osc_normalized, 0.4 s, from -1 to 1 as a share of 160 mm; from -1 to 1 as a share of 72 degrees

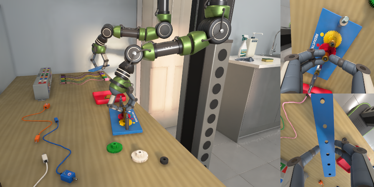R 424 -368 145, -2 1 -100, -77 64 2, 33, tips 0 -26 145, 12 25 146, -12 25 146. L 435 159 53, -11 1 -99, 99 13 -11, 7, tips 0 12 129, 12 -13 130, -12 -11 131. Base. Camera 649 807 374, -38 -86 -33, -92 40 2

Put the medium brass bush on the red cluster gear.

[0.000, 0.000, 0.000, 0.000, 0.000, 0.000, 0.71, 0.000, 0.000, 0.000, 0.000, 0.000, 0.000, 0.000, 0.000, 0.000, 0.166, 0.311, 0.182, -0.006, -0.007, 0.096, 0.57, 0.000, 0.057, 0.001, 0.000, -0.050, 0.001, 0.000, -0.065, -0.004, 0.000, 0.000, 0.000]
